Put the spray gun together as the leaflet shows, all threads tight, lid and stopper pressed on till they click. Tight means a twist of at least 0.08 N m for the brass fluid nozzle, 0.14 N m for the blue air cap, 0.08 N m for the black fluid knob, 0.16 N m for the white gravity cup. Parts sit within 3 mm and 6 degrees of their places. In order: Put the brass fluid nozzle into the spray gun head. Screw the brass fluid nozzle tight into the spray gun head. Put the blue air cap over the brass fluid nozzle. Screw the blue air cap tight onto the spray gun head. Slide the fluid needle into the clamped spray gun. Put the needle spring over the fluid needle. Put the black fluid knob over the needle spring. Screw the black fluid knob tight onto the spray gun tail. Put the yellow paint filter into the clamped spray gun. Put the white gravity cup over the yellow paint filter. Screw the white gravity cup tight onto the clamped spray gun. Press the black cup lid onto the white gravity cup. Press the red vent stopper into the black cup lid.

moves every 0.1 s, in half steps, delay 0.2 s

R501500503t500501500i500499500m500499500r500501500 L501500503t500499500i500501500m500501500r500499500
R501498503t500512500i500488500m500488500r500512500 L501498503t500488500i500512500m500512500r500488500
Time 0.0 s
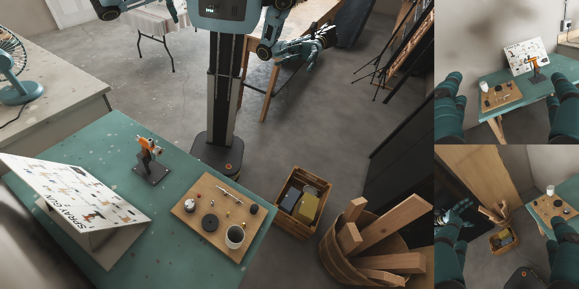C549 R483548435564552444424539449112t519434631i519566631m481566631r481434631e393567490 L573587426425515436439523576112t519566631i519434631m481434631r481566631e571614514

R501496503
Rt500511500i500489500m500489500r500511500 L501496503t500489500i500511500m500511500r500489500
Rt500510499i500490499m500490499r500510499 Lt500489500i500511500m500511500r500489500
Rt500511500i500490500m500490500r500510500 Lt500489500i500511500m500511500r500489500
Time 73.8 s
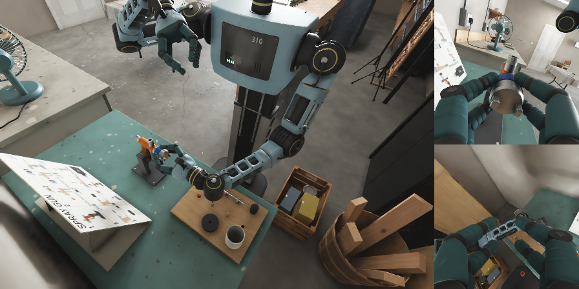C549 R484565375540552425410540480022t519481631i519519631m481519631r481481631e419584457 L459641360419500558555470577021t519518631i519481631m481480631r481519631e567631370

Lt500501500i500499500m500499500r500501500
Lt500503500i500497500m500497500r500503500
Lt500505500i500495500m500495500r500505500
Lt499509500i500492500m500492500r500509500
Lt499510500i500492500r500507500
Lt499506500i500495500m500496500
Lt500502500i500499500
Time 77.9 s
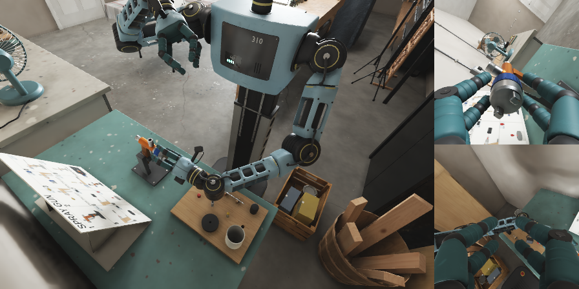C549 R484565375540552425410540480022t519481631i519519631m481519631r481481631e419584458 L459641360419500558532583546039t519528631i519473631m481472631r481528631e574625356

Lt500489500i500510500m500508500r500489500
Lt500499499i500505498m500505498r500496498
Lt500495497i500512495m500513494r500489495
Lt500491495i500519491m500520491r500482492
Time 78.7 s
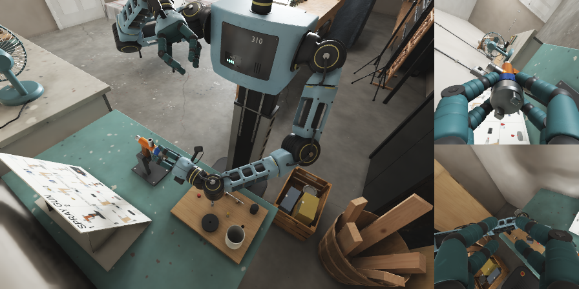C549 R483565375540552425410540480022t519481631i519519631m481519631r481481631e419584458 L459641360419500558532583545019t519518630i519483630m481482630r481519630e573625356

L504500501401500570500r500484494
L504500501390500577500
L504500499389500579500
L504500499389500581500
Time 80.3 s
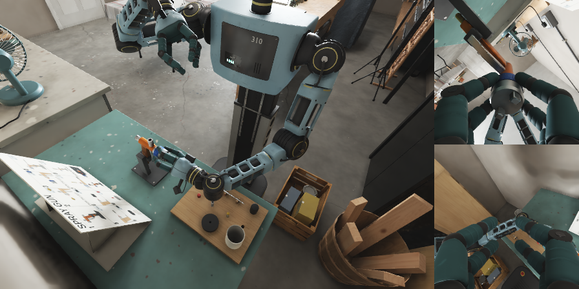C549 R483565375540552425410540480022t519481631i519519631m481519631r481481631e419584457 L459641360419501558472412461019t519518629i519483630m481482630r481519630e569630367

L504498499389500581500
L504498499389500581500
L504498499389498581500
L504498499389500581500
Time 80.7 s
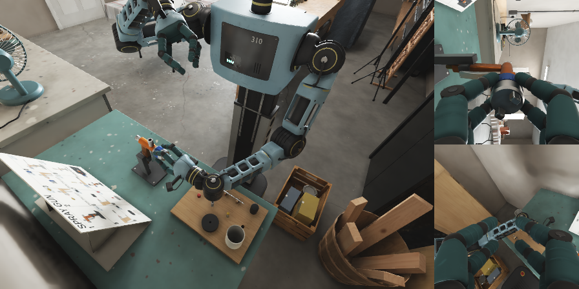C549 R483565375540552425410540480022t519481631i519519631m481519631r481481631e419584457 L458641360419500558519406527019t519518629i519483630m481483630r481519630e568631369

L504498499389500581500
L504498499395500575500
L504498499427500554500
L504498499463500528500
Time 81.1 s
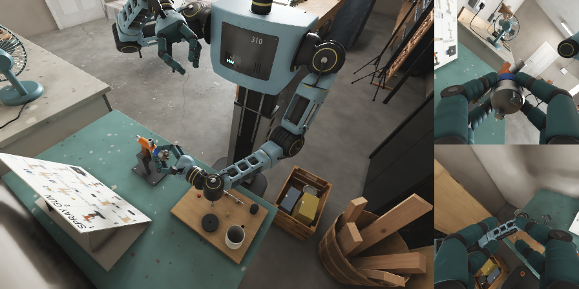C549 R483565375540552425410540480022t519481631i519519631m481519631r481481631e419584457 L458641360419500558550451571019t519518629i519483630m481483630r481519630e567631370

hold
hold
hold
L504498499500500500500t499494498i501512495m501512495r501487495
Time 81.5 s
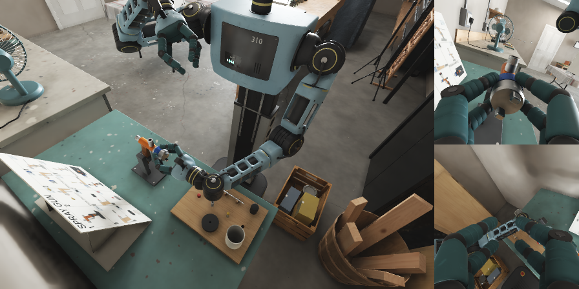C549 R483565375540552425410540480022t519481631i519519631m481519631r481481631e419584457 L458641360419500558555470578020t519518630i519482630m481482630r481519630e567631370

Lt500498500i500504499m500504499r500496499
Lt500501500i500499500m500499500r500501500
Lt500503500i500497500m500497500r500503500
L504498501t500505500i500495500m500495500r500505500
Lt499508500i500492500m500492500r500507500
Lt499507501i500491500m500492500r500507500
Lt499504501i500495500m500495500r500504500
L504500501508500496500
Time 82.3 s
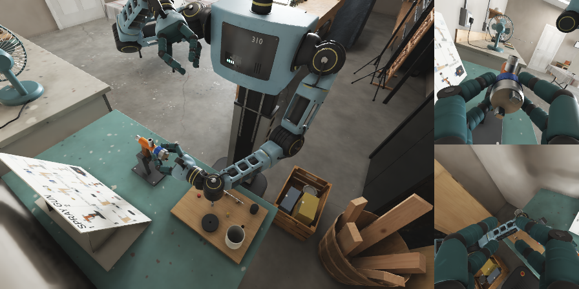C549 R484565375540552425410540480022t519481631i519519631m481519631r481481631e419584457 L459641360419500558555469578033t519525630i519476631m481476631r481525631e567631370

L502500501539500473500e497498503
L502498501574500449500
L502498501597500429500
L504498501608500422500
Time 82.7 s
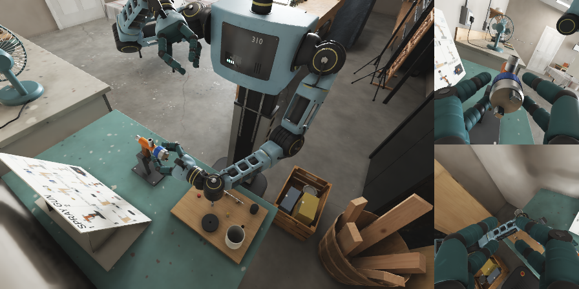C549 R484565375540552425410540480022t519481631i519519631m481519631r481481631e419584457 L459641360418500558552455573039t518528631i519472631m481472631r481528631e567631370

L504498501611500421500
L504498501611500421500
L502498501611500421500e501498492
L502500501611500421500
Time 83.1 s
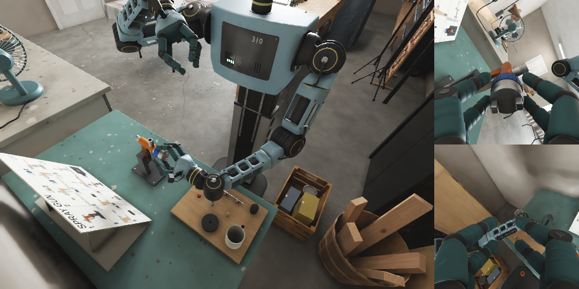C549 R484565375540552425410540480022t519481631i519519631m481519631r481481631e419584458 L459641360418500558517405525039t518528631i519472631m481472631r481528631e568630369

L502500501611500419500
L504498501611500419500
L504498499611500419500
L504498501611500421500
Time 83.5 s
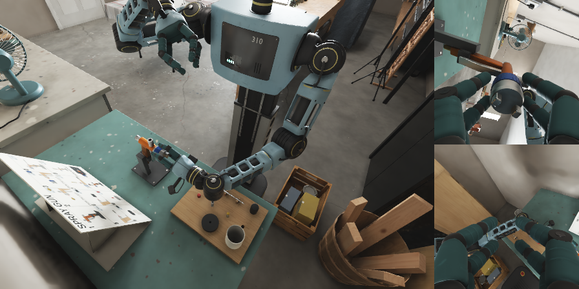C549 R483565375540552425410540480022t519481631i519519631m481519631r481481631e419584457 L459641360418501558465419452039t518528631i519472631m481472631r481528631e569630367

L503498499611500421500e499494489
L502498501611500421500
L502498501611500421500
L502500501613500422500
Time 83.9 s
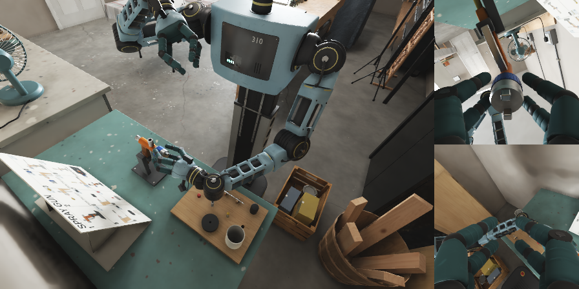C549 R484565375540552425410540480022t519481631i519519631m481519631r481481631e419584458 L459641360419501558443479421039t518528631i519472631m481472631r481528631e570629365

L504500501613500422500
L504498501613502422500
L504498501611502421500
L502500501611502419500e501492485
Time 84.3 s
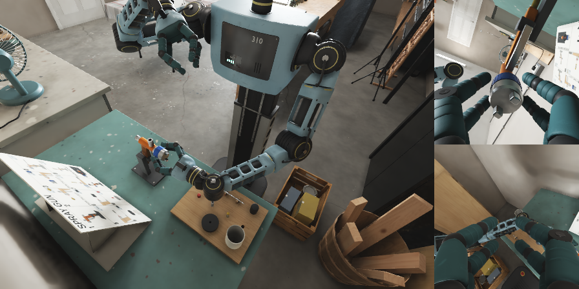C549 R484565375540552425410540480022t519481631i519519631m481519631r481481631e419584458 L459641360419500558453558434039t518528631i519472631m481472631r481528631e571628362

L502498501611500419500
L502498501611500421500
L504498501611500421500
L504500501605500425500
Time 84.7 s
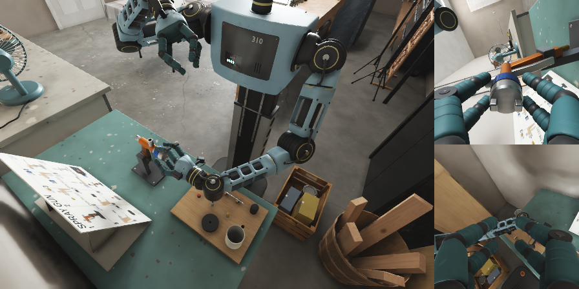C549 R484565375540552425410540480022t519481631i519519631m481519631r481481631e419584458 L459641360419500558494599491039t518528631i519472631m481472631r481528631e572627359

L502498501574500449500
L502500501539500473500
hold
hold
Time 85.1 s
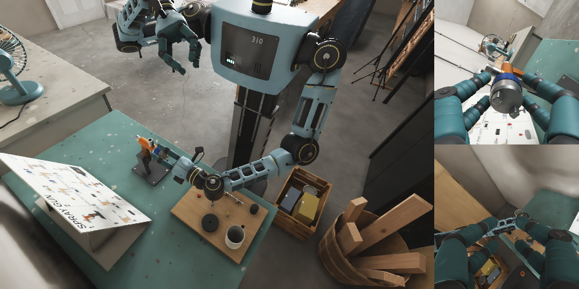C549 R484565375540552425410540480022t519481631i519519631m481519631r481481631e419584458 L459641360419500558531584544039t518528631i519472631m481472631r481528631e573625357

hold
Lt500494500i500505500m500505500r500495500
Lt500488500i500511500m500511500r500489500
Lt500488500i500511500m500511500
Lt500493500i500511500m500511500r500489500
